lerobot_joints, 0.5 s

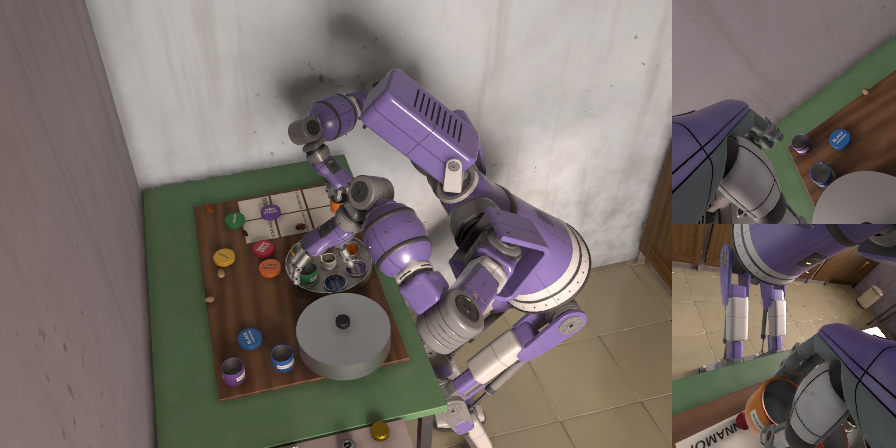R joints 109 78 -68 117 125 -98 -87, 341 -275 101, 3 -4 -100, -65 76 -5, 45, tips 15 15 124, 24 75 125, 6 75 125, -10 42 56. L joints 151 55 -76 122 89 -98 66, 452 168 296, 0 0 -100, -100 0 0, 96, tips 15 12 123, 21 -106 124, 4 -106 125, -13 -107 122. Torso joints 325. Base. Camera 572 1262 1396, -10 -74 -67, -98 18 -5
{"right_j1.pos": 109.0, "right_j2.pos": 78.1, "right_j3.pos": -68.2, "right_j4.pos": 117.4, "right_j5.pos": 125.5, "right_j6.pos": -98.1, "right_j7.pos": -86.7, "right_grip.pos": 47, "right_thumb_x.pos": 15.0, "right_thumb_y.pos": 15.1, "right_thumb_z.pos": 124.3, "right_index_x.pos": 24.4, "right_index_y.pos": 74.8, "right_index_z.pos": 125.5, "right_middle_x.pos": 6.0, "right_middle_y.pos": 75.4, "right_middle_z.pos": 125.1, "right_ring_x.pos": -9.8, "right_ring_y.pos": 42.0, "right_ring_z.pos": 56.4, "left_j1.pos": 151.3, "left_j2.pos": 54.9, "left_j3.pos": -75.9, "left_j4.pos": 121.5, "left_j5.pos": 89.1, "left_j6.pos": -98.4, "left_j7.pos": 65.9, "left_grip.pos": 100, "left_thumb_x.pos": 15.1, "left_thumb_y.pos": 12.0, "left_thumb_z.pos": 123.1, "left_index_x.pos": 21.1, "left_index_y.pos": -105.7, "left_index_z.pos": 124.2, "left_middle_x.pos": 4.0, "left_middle_y.pos": -106.2, "left_middle_z.pos": 125.3, "left_ring_x.pos": -12.5, "left_ring_y.pos": -106.9, "left_ring_z.pos": 121.5, "t1.pos": 325.4, "forward.pos": 0.0, "left.pos": 0.0, "turn_left.pos": 0.0}

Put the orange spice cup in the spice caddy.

{"right_j1.pos": 109.7, "right_j2.pos": 65.3, "right_j3.pos": -67.0, "right_j4.pos": 126.4, "right_j5.pos": 120.3, "right_j6.pos": -88.0, "right_j7.pos": -63.5, "right_grip.pos": 32, "right_thumb_x.pos": 16.1, "right_thumb_y.pos": 35.2, "right_thumb_z.pos": 120.4, "right_index_x.pos": 23.1, "right_index_y.pos": 64.6, "right_index_z.pos": 123.6, "right_middle_x.pos": 6.0, "right_middle_y.pos": 65.1, "right_middle_z.pos": 122.2, "right_ring_x.pos": -9.8, "right_ring_y.pos": 42.5, "right_ring_z.pos": 55.9, "left_j1.pos": 151.2, "left_j2.pos": 54.9, "left_j3.pos": -75.9, "left_j4.pos": 121.6, "left_j5.pos": 89.1, "left_j6.pos": -98.4, "left_j7.pos": 66.0, "left_grip.pos": 100, "left_thumb_x.pos": 15.1, "left_thumb_y.pos": 12.0, "left_thumb_z.pos": 123.1, "left_index_x.pos": 21.1, "left_index_y.pos": -105.7, "left_index_z.pos": 124.2, "left_middle_x.pos": 4.0, "left_middle_y.pos": -106.2, "left_middle_z.pos": 125.3, "left_ring_x.pos": -12.5, "left_ring_y.pos": -106.9, "left_ring_z.pos": 121.5, "t1.pos": 325.6, "forward.pos": -0.1, "left.pos": -0.1, "turn_left.pos": 0.0}
